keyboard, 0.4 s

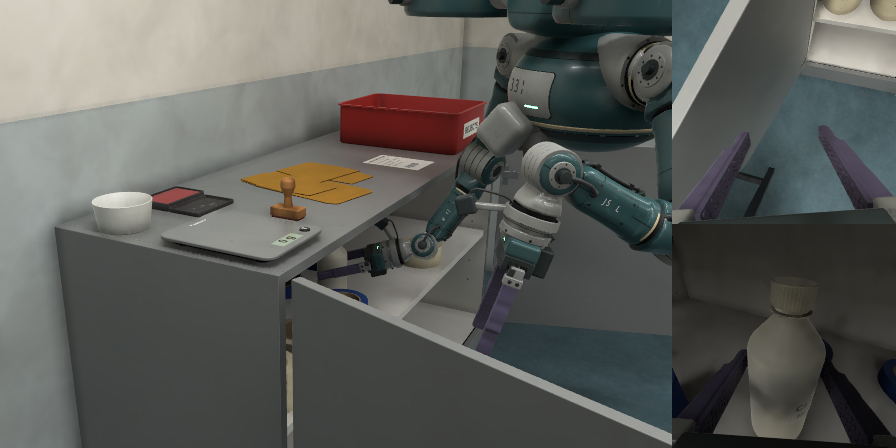R -17 577 1437, -95 28 12, 13 0 99, 80. L 196 409 797, -30 96 -2, 16 8 98, 80. Camera 659, 0 31 95, 100 -1 0

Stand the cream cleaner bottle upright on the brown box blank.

R> a3
